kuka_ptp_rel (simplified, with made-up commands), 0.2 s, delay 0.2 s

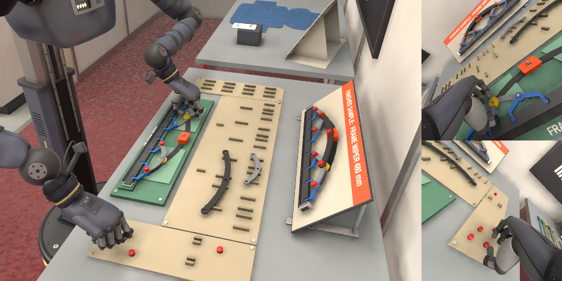R joints 39 79 -79 102 42 -21 40, 454 -411 20, 0 0 -100, 98 19 0, 10, tips 18 29 106, 17 65 108, 6 43 74, -10 40 66, -21 39 60. L joints 32 39 -85 125 -2 -92 96, 360 119 14, 0 1 -100, -98 -20 0, 10, tips 17 -29 107, 18 -63 108, 6 -45 62, -10 -43 56, -22 -42 51. Torso joints 767. Camera 865 -791 658, -34 74 -58, 90 43 2

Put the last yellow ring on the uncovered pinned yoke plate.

R: GRIP(10.3)
L: PTP_REL {A1 -0.01, A2 -0.01, A3 0.01, A4 0.08, A5 -0.01, A6 -0.10, A7 -0.01}
L: GRIP(13.0)
L: SET_thumb({thumb_x 0.0, thumb_y 4.8, thumb_z 0.8})
L: SET_index({index_x -0.1, index_y -4.2, index_z 1.2})
